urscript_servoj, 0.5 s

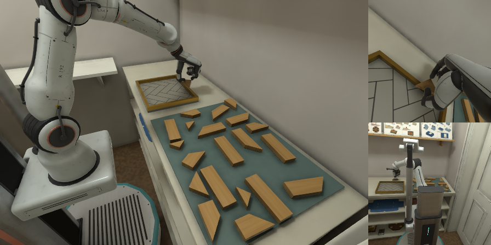R joints -31 21 94 -38 40 34, 666 318 910, 0 0 -100, 100 9 0, 20, tips 24 38 155, 24 95 157, 9 64 89, -15 61 80, -31 60 72. Torso joints 404. Base. Camera 274 -530 1326, 31 73 -61, 92 -40 0
servoj([-0.5389, 0.3693, 1.6371, -0.6590, 0.6905, 0.5947])
rq_move(217)
set_thumb([0.024, 0.038, 0.155])
set_index([0.024, 0.095, 0.157])
set_middle([0.009, 0.064, 0.089])
set_ring([-0.015, 0.061, 0.080])
set_little([-0.031, 0.060, 0.072])
set_torso([0.404])
set_base([0.000, 0.000, 0.0000])

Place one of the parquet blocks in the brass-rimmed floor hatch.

servoj([-0.6225, 0.4933, 1.4553, -0.3446, 0.6428, 0.1381])
rq_move(244)
set_thumb([0.025, 0.050, 0.151])
set_index([0.026, 0.083, 0.152])
set_middle([0.009, 0.064, 0.090])
set_ring([-0.014, 0.061, 0.080])
set_base([0.000, 0.000, -0.0005])
